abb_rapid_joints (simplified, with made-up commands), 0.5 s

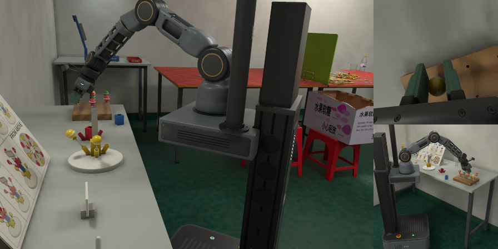R joints 2 53 80 39 26 115, 683 30 76, 44 26 -86, 50 -86 0, 26. Torso joints 515. Base. Camera -281 1031 394, 38 -88 -30, -91 -41 5
MoveAbsJ [2.0,52.7,80.3,39.1,25.7,115.5], v10, fine, tool0;
g_MoveTo 25.6;
Set_torso [515.5];
Set_base [0.0,0.0,0.0];

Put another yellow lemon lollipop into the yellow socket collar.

MoveAbsJ [1.9,49.7,80.9,36.1,27.6,118.9], v30, fine, tool0;
g_MoveTo 23.0;
